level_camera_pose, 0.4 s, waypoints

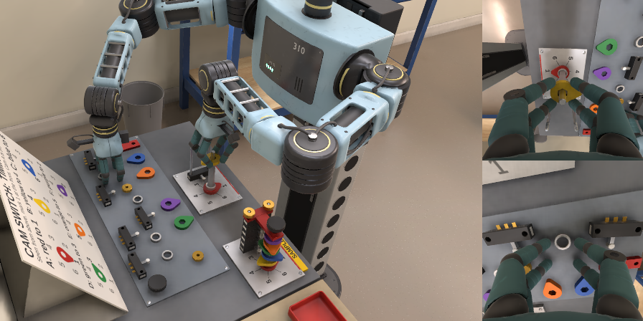R -261 867 918, 0 100 0, -40 0 92, 33, tips 18 -25 131, 19 25 131, -19 25 131, -19 -25 131. L -1 760 885, 0 100 0, -84 0 -54, 20, tips 19 18 131, 19 -18 130, -19 -17 130, -19 17 131. Camera 887, 6 65 75, 100 -9 0
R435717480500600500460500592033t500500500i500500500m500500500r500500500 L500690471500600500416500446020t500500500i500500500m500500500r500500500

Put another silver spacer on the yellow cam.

Rt501500500 L500697471500600500416500446005t500498500i501502500m501503499r501496498
